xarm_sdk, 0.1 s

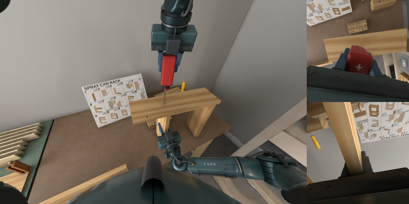R 449 -47 161, 95 30 -1, -30 95 0, 18. L 453 -50 489, 27 0 -96, -5 -100 -2, 42. Base. Head 0 42. Camera 110 1 637, 74 0 -67, 0 -100 0
right.set_servo_cartesian([449.3, -46.9, 161.5, -172.7, 89.4, -155.3])
right.set_gripper_position(138)
left.set_servo_cartesian([452.9, -50.1, 489.1, -179.0, -15.5, -3.2])
left.set_gripper_position(323)
base.move(0.0, 0.0, 0.0)
head.move(-0.1, 42.1)

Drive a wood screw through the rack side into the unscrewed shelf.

right.set_servo_cartesian([450.8, -50.4, 155.8, -171.0, 88.0, -153.5])
right.set_gripper_position(0)
left.set_servo_cartesian([455.0, -50.4, 473.3, -178.5, -15.0, -4.6])
left.set_gripper_position(246)
base.move(-0.2, 0.0, 0.0)
